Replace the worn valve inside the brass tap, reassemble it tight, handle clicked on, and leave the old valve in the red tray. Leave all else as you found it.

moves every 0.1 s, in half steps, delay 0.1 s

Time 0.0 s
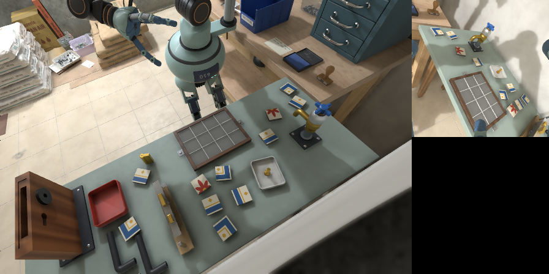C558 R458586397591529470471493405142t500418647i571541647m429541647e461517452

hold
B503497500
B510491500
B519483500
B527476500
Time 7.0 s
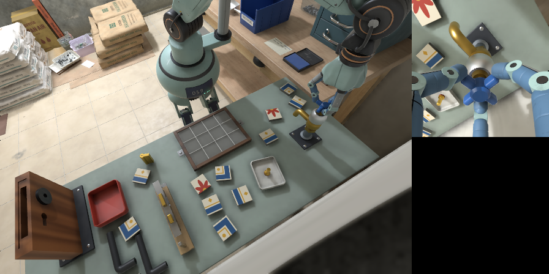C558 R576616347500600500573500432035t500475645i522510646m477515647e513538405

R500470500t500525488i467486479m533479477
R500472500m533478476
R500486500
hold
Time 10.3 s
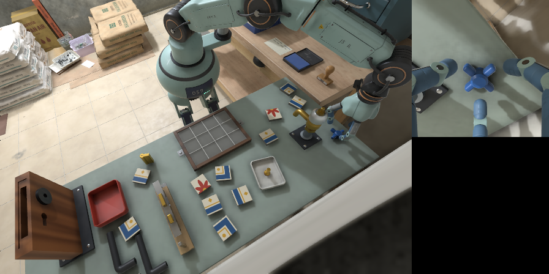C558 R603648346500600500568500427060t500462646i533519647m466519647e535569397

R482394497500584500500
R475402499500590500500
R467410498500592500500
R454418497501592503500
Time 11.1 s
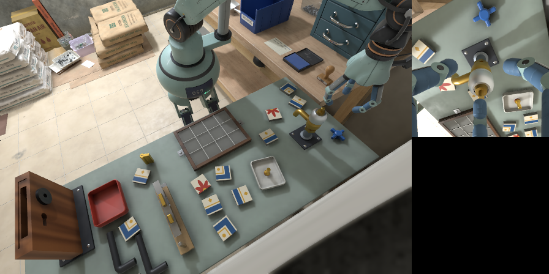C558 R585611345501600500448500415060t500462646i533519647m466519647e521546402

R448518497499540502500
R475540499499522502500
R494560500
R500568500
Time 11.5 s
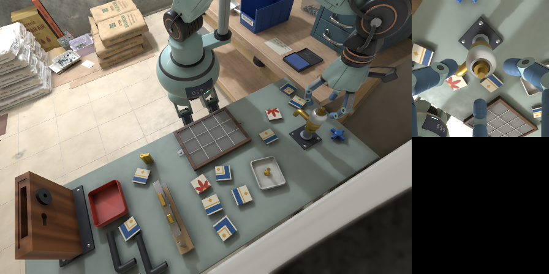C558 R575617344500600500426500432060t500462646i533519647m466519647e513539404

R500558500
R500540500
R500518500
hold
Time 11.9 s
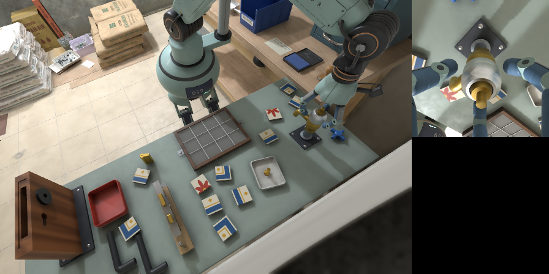C558 R575628344500600500427500432060t500462646i533519647m466519647e514541402

hold
R500500500t500504500i495497500m505498500
hold
Rt500504500i495497500
Rt500504500i495497500m504498500
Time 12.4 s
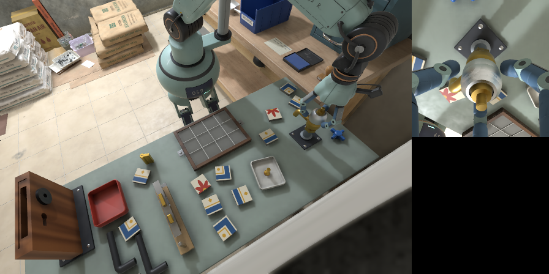C558 R575628344500600500427500432052t500466646i529517647m470517647e514541402

Rt500504500i495497500m504497500
Rt500504500i495497500m504497500
Rt500504500i499499499m504497500
Rt500501500i497499499m502499500
Rt500507498i488493495m511494496
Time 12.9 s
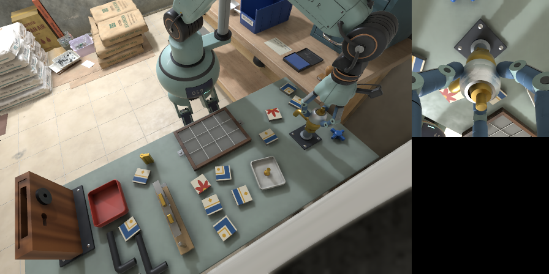C558 R575628344500600500427500432043t500470647i525514647m474515647e514541402

Rt500514494i479488490m520489491
R500496500t500519492i474485486m525486487
R500480500
R500460500i475486487
R500434500
R500418500
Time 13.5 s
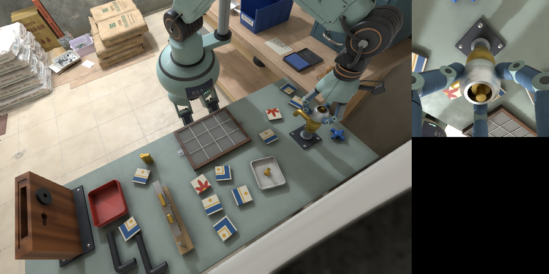C558 R575623344500600500427500432040t500472646i524513646m475514646e514540403

R504428506
R509450516502498501500
R521482540502496501500
R533508563500492500500
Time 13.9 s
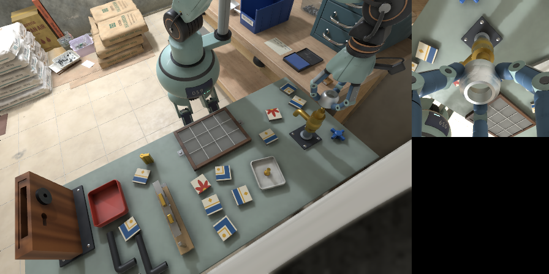C558 R576609346500600500427500432040t500472646i524513646m475514646e512538405

R539544571500490500500
R537574570500488500500
R529598557500486500500
R521608540501484498500
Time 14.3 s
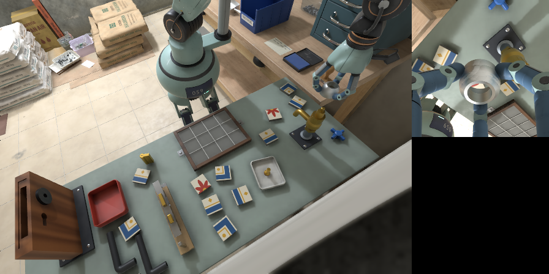C558 R583617360500600500432500427040t500472646i524513646m475514646e515536410

R513612527501486498500
R507612516500488500500
R503588508500492500500
R501562503
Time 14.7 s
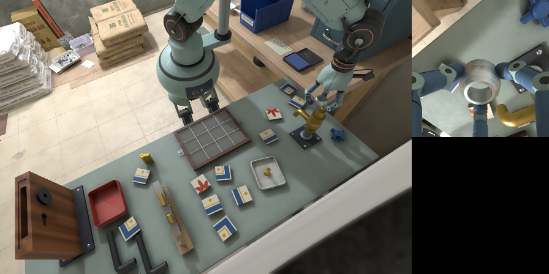C558 R587641366500600500440500420040t500472646i524513646m475514646e521541409

R499532502501498498500
hold
hold
hold
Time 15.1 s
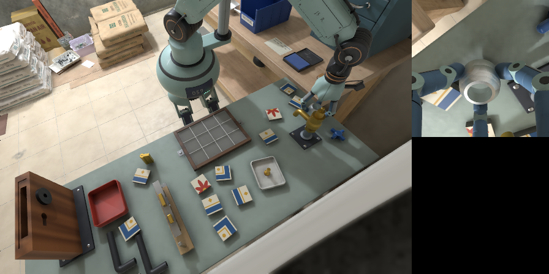C558 R587650367500600500442500419040t500472646i524513646m475514646e523544408

hold
R499514497
R499526497
R498528499
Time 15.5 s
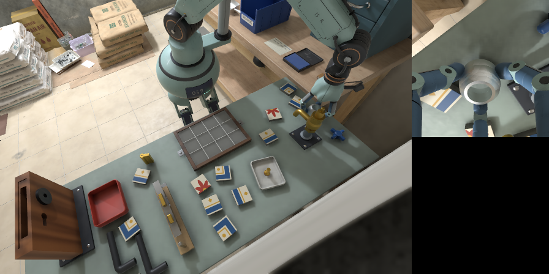C558 R587652367500600500442500419040t500472646i524513646m475514646e524545407

R500522500
R500512500
R500504500
Ri476487488m523485487
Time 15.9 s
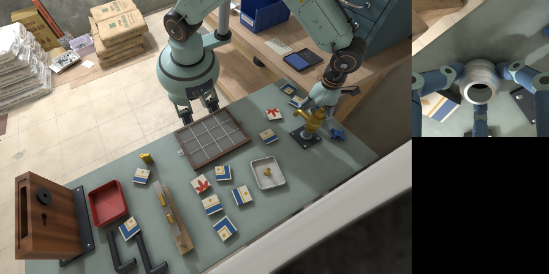C558 R587655367500600500442500419040t500472646i524513646m475514646e525546406

hold
Rt500514495i481490492m518489492
R500500500t500505498i493496498m507496498
R500498500t500499500i501500500m500501500
Rt500497500i503501500m498502500
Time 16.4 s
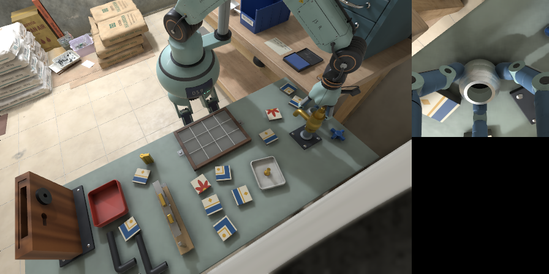C558 R587655367500600500442500419042t500471646i524514647m474514646e525546406

R500494500t500495500i504502500m496503500
R500474500t500494500i506504500m495503500
R500450500500504500500t500496500m496502500
R501422498500520500500m498501500
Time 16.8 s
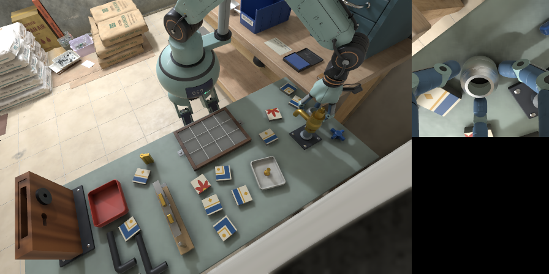C558 R587650367500600500441500419055t500464646i530517647m469518647e523544408

R500398496500540500500i501501500
R495396490499562502500
R490406481499580502500
R486418471500588500500
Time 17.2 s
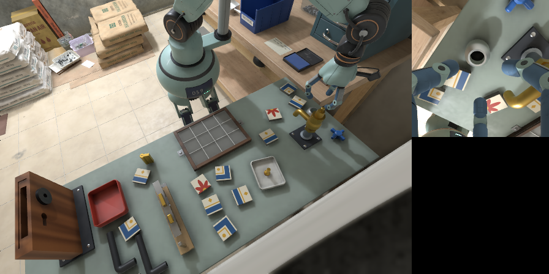C558 R586628364500600500412500452056t500464646i531518647m469518647e517537411

R480426462500590500500
R474436451499590502500
R470446439499590502500
R466470433500580500500
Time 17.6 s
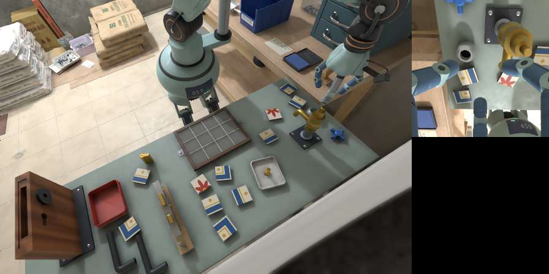C558 R581615356500600500400500509056t500464646i531518647m469518647e514536409

R465494435500566500500
R475520454500546500500
R489542479499524502500
R498554493
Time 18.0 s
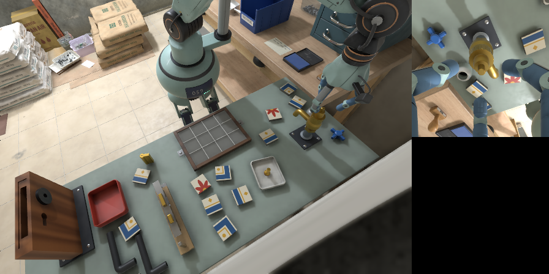C558 R575615344500600501413500550056t500464646i531518647m469518647e513539404

R501560498
R500550500
R497536501
R499518502
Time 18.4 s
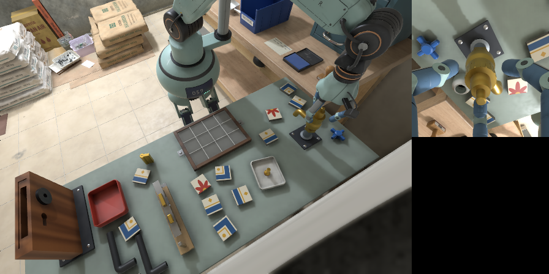C558 R575627344500600500414500552056t500464646i531518647m469518647e514541402

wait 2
R500500500
Rt500505501i495497500m505497500
Rt500511501i489494500m510494500
Rt500511500i489494500m510494500
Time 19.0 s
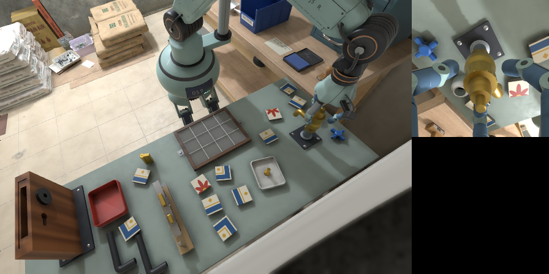C558 R575628344500600500414500552051t500467647i529517647m471517647e515542402

Rt500506500i496497500m505498500
Rt500507498i492495497m508496497
Rt500513495i484491492m516491493
Rt500520491i476486486m523486487
Rt500519491m523486487
R500498500500496500500
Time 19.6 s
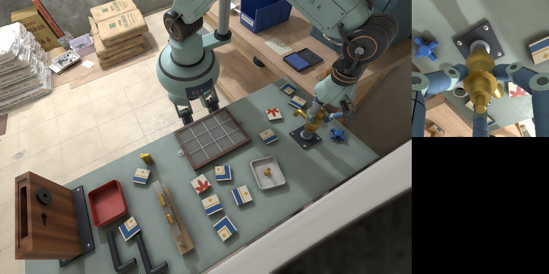C558 R575628344500600500414500552032t500476646i521512646m479512646e515542402

R500498500500478500500
R500498500501456498500
R500498500501446498500
R500500500500444500500i480485488m524490487
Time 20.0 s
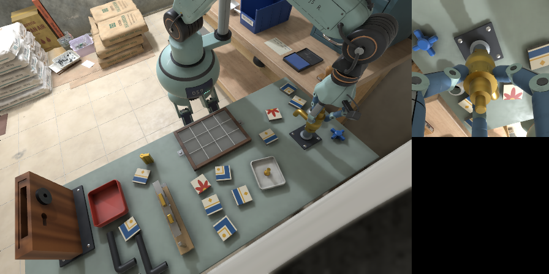C558 R575628344500600500407500537031t500477646i519514646m478510646e514542402

R499500502500444500500i483482488m526493487
R499500502500444500500i485480488m527496487
R500498500500444500500i486477488m527498488
R500498500500438500500
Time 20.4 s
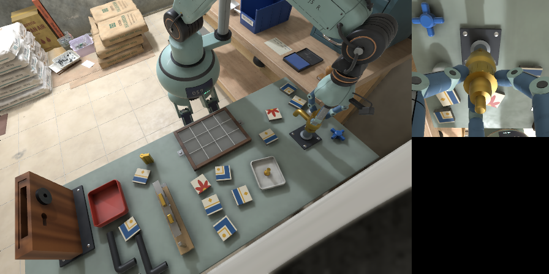C558 R575628344500600500400500497031t500477646i516517645m477506645e514541402

R500498500500422500500i486476488m528499488
R501500498500406500500
R501500496500398500500i481480487m524495488
R501500496500396500500m521492489
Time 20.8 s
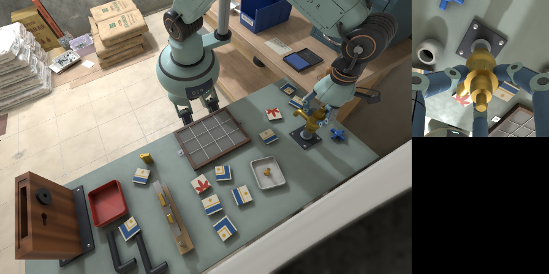C558 R575628344500600500417500444031t500477646i521513646m481512645e514541402

R503500497500396500500
R503500497500396500500
R503500497500396500500
R503500499500398500500
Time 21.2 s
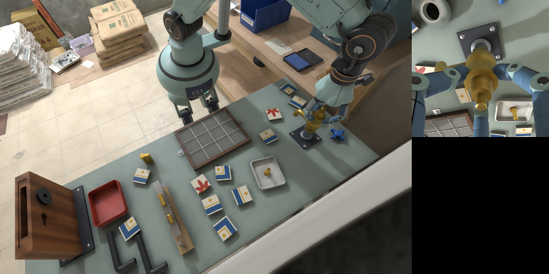C558 R574628344500600500481500402031t500477646i522512646m482512645e514541402

R504500500502398501500
R504500500502396501500
R504500501501398498500
R504500501501398498500
